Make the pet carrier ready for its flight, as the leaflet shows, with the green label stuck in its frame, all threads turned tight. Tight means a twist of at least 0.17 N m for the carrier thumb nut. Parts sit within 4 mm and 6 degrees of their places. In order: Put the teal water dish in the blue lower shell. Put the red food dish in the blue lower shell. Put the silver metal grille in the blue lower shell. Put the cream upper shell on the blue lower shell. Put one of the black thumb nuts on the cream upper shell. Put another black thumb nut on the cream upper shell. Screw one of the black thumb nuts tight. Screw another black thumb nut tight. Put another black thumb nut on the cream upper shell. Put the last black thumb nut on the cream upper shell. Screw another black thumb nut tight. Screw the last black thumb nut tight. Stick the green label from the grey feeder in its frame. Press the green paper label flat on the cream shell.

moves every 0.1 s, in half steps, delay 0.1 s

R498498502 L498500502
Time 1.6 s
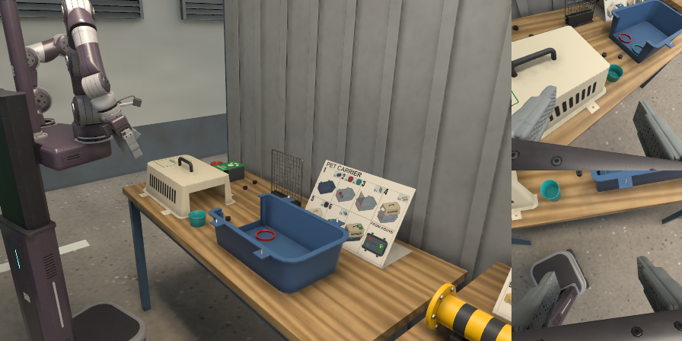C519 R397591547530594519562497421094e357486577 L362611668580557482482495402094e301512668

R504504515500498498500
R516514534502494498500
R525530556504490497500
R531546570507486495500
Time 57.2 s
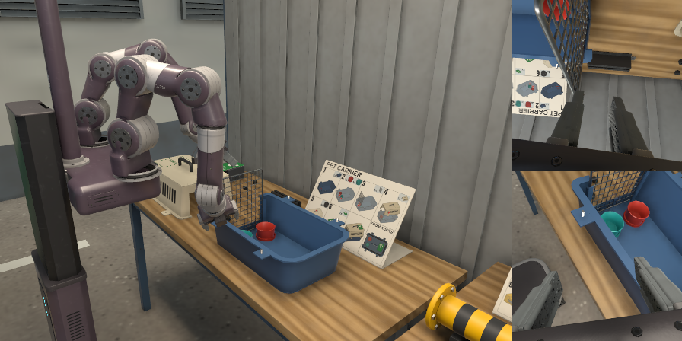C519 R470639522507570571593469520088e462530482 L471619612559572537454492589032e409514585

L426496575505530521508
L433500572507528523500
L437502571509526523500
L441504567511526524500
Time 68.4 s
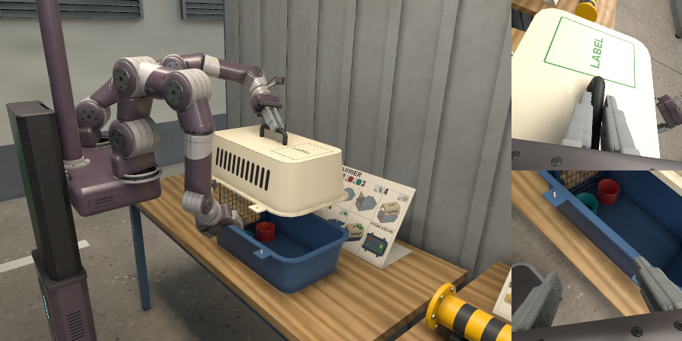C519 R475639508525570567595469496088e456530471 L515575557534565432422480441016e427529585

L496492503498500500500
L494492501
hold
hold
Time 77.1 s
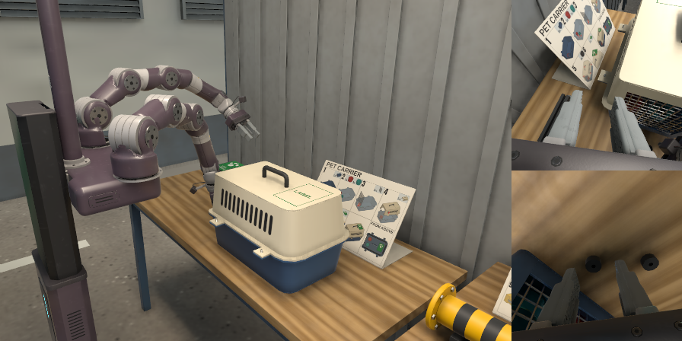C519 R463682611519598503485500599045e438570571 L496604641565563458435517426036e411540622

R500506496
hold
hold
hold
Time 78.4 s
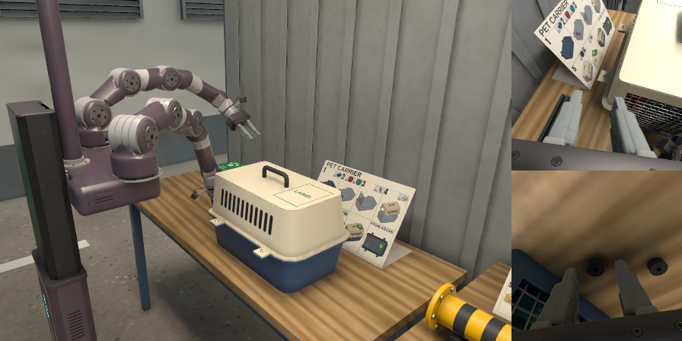C519 R465686610520598503484501599045e439573570 L496604641565563458435517426036e411540622

R508524499
R504520497
R502516496500500498471
R500508498
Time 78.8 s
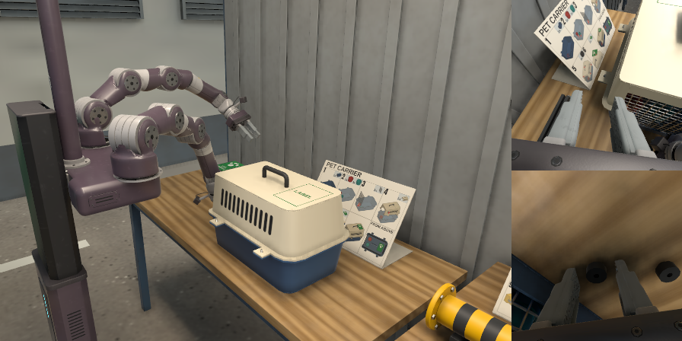C519 R467691610520598502484501599034e440579570 L496604641565563458435517426036e411540622

R498502498 L499498496
R498502498
hold
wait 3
R498484498 L490488501499492506500
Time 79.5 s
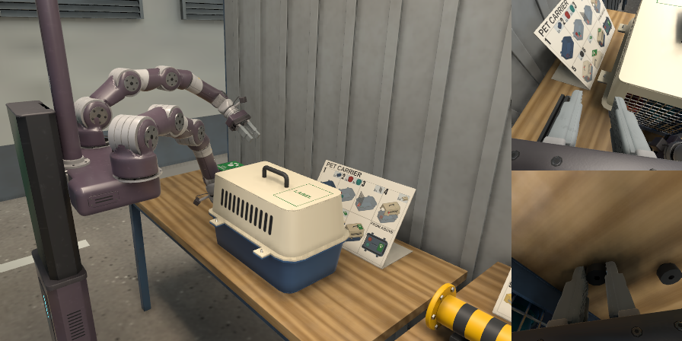C519 R466691610521598503484501599024e440580570 L496604641565563458435517426036e411540622

R498464498 L481480508499482512500
R493444495 L468480510498476516500
R481432492498502498500 L460484511496472518500
R460424485497504496500 L456488511496468518500
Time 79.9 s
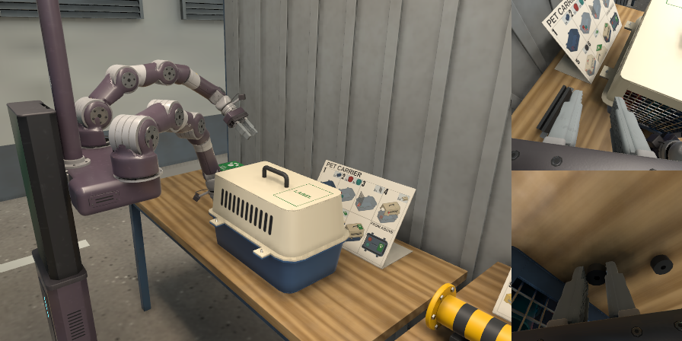C519 R465683610521598503484500599024e438568571 L491601643565568466446510417036e407531620

R440422476493506493500 L457496509498468516504
R430424467493508491500 L457504505496466516500
R427428459493508493500 L462510501496466516505
R430430449493510493500 L468516498496468514500
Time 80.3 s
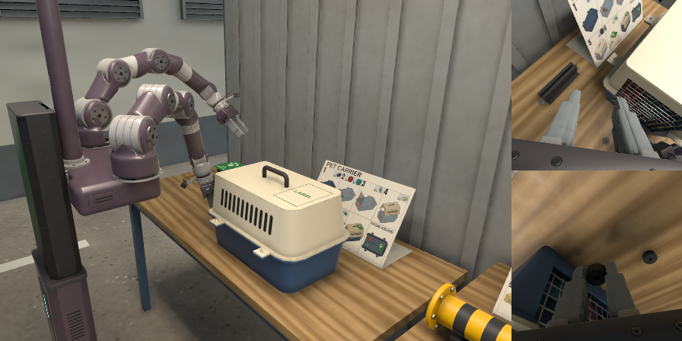C519 R453667605527596499489504599024e427550570 L482601645564574480468502405045e402522615

R435430439495510493500 L473524493497466512500
R442432430497510496500 L479528491497464510500
R449436421496510498500 L483530490495466509500
R463440413498510500500 L485532488495466507500
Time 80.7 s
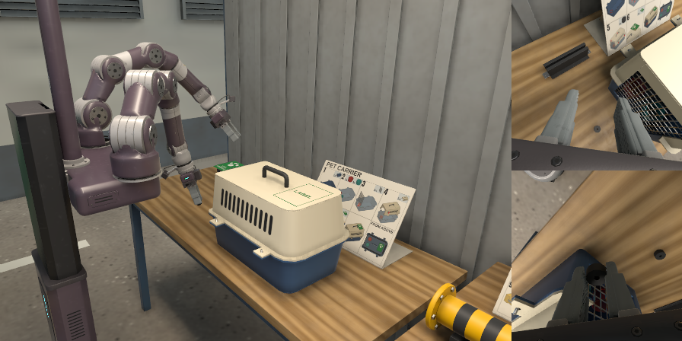C519 R439652592531595495496506600024e417534562 L477606645561579493493496400045e401519611

R480444405500510502500 L487532490495464505500
R504458400501508506500 L491530491493464505500
R527474399501508506500e531456449 L491530489493466505500
R550492406503508506500 L493532489494464503500
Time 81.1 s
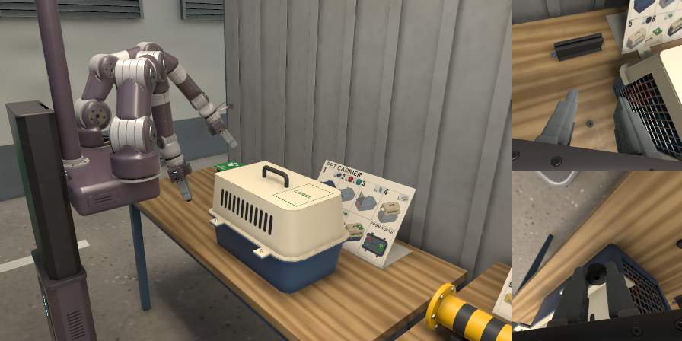C519 R437642572529596495502505600024e419521550 L474614643558581505520491402045e402519608

R567508418503508508500 L493532491492464501500
R570510422505508509500 L493530493492466501500
R562502425505508507500 L493530493492466501500
R538490436503506504500 L491532491490464499500
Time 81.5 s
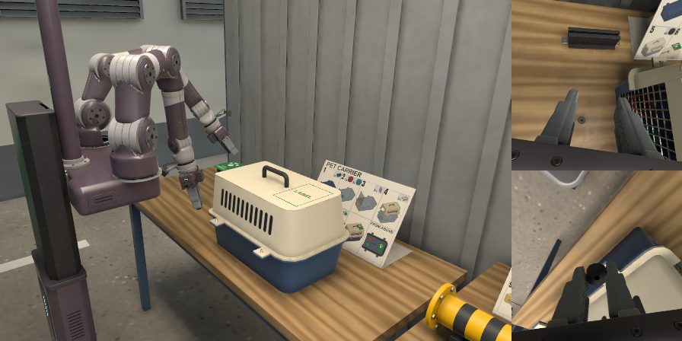C519 R451643555522598497507501600024e432520537 L473621642554583514545486412045e404523606

R518482454 L491530491490466499500
R505486474 L491528493490466499500
L493530493488466499500
R500498500500500500500 L495530495486466496500
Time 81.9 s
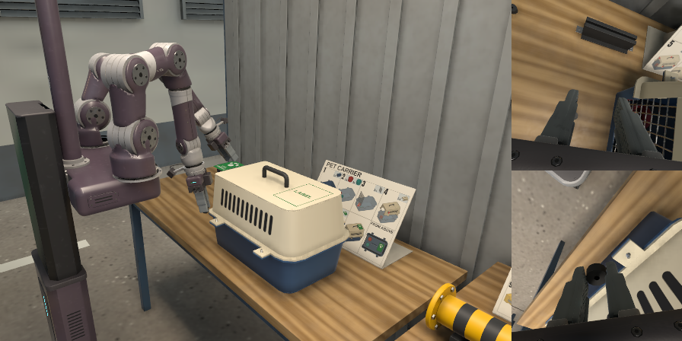C519 R455641546521598498509500600024e433518532 L472628640551584521566478428045e406528603

R500498500 L495532495486466496500
L493530493486468496500
L493528491486468496500
L493530491486468496500
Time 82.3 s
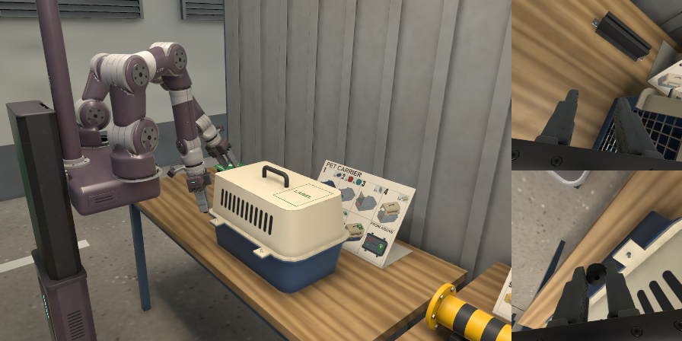C519 R455640547521598498509500600024e433517532 L471635639547585524581469450045e407533602

L493532493484466498500
L495530493484468496500
L493530493484470496500
L493530493482468498500
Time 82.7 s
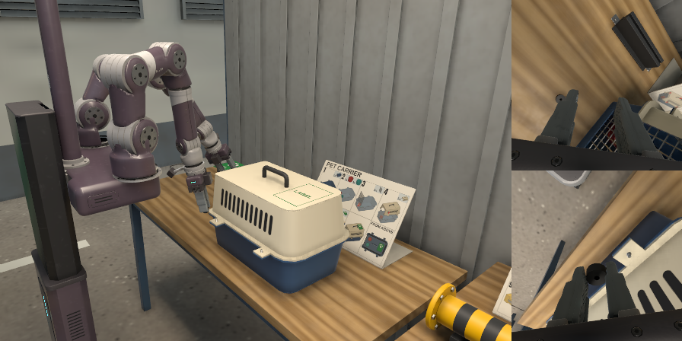C519 R455640547521598498509500600024e433518532 L470643638543587525589463475045e409538602

L493530493482468498500
L495528493482470498500
L495530493482468498500
L493530493482468498500
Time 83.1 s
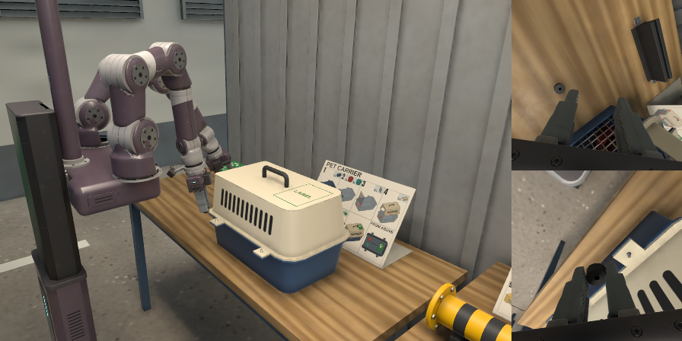C519 R455640547521598498509500600024e433517532 L469650637539589523591460503045e413541604

L493530491482470498500
L493530493482470500500
L493532493480468499500
L495532493480468499500
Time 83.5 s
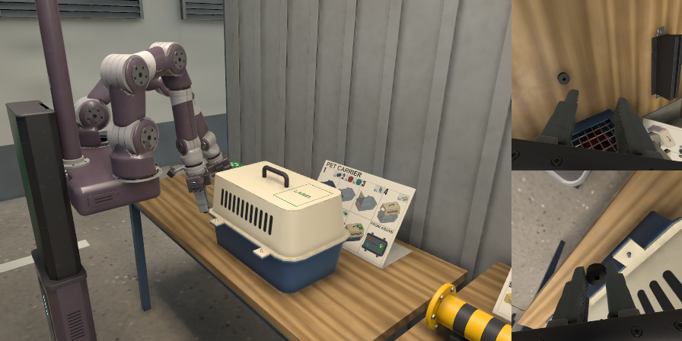C519 R455640547521598498509500600024e433517532 L468657636535592519587461530045e419544608

L495530493482470500500
L495530493482472502500
L497530494482472502500
L497526496484474502500
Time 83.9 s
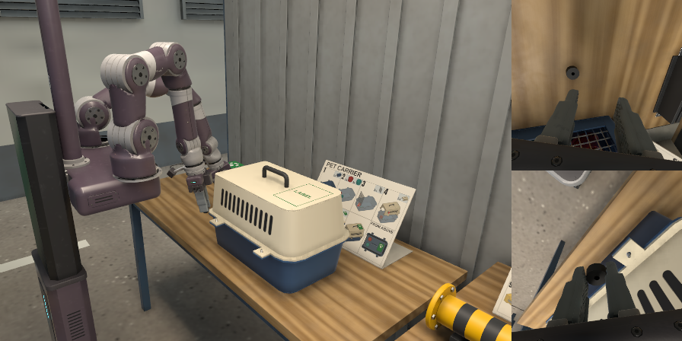C519 R455640547521598498509500600024e433517532 L467664634530595512578468554045e425547613

L498522498484476500500
L498524498484476502500
L499530496481474504500
L500532496481470506500
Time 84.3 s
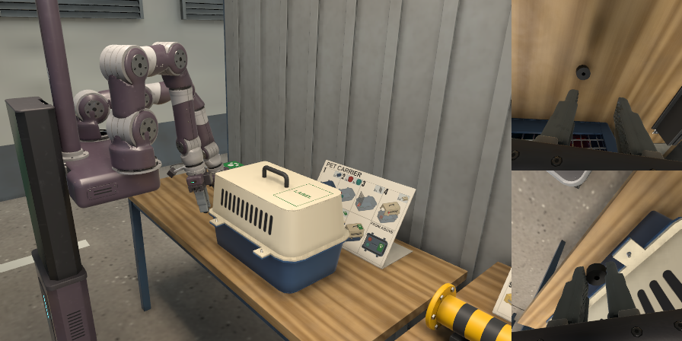C519 R455640547521598498509500600024e434517533 L466670633528596506566476571045e426553615

L499536496481468508500
L497536496481468508500
L497536496481468506500
L497534496483472506500
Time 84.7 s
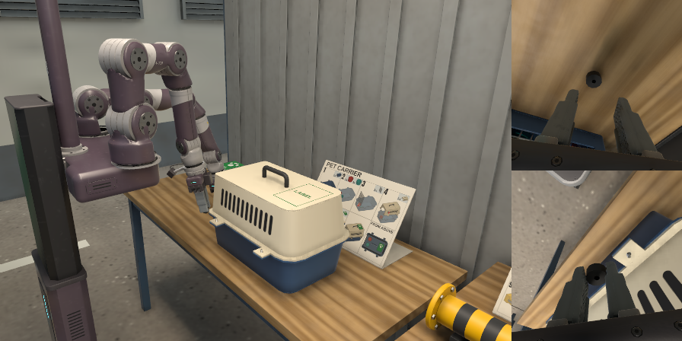C519 R455640547521598498509500600024e434517532 L466679632522597497549491587045e425563616

L499528496487478504500e499536506
L500518498492484503500e503524504
Le503510504
hold
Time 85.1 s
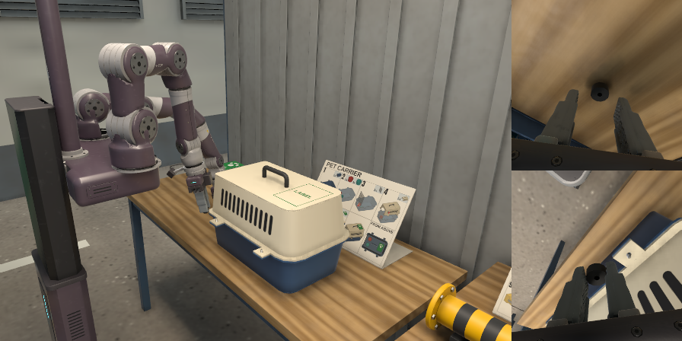C519 R455641547521598498509500600024e433518531 L465685632520598492536500593045e425569617

L498496498
hold
hold
hold
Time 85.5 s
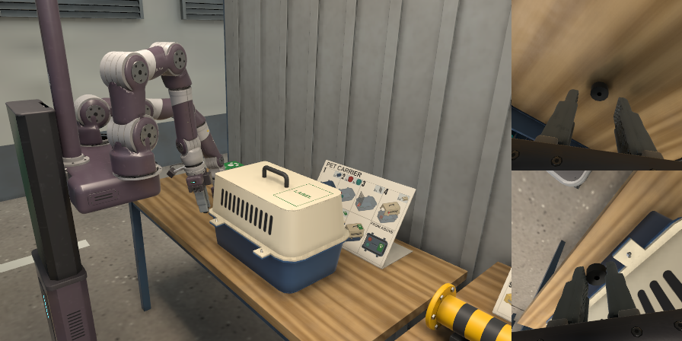C519 R455640547521598498509500600024e433517532 L465685632520598492536501593045e425568617

R498500500 L498500500
hold
R498498500
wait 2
L500516500
